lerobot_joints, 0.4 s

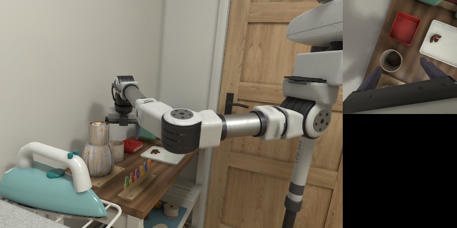R joints -23 83 78 87 94 84 14, 792 -260 105, 7 -30 -95, -97 -23 0, 104. Torso joints 626. Camera 618 629 401, -2 -98 -21, -100 0 7
{"j1.pos": -22.6, "j2.pos": 83.0, "j3.pos": 78.0, "j4.pos": 87.2, "j5.pos": 93.6, "j6.pos": 84.0, "j7.pos": 13.6, "grip.pos": 95, "t1.pos": 626.1}

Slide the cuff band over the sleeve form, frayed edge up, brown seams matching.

{"j1.pos": -18.5, "j2.pos": 80.2, "j3.pos": 80.8, "j4.pos": 77.9, "j5.pos": 95.8, "j6.pos": 79.8, "j7.pos": 20.3, "grip.pos": 80, "t1.pos": 626.1}
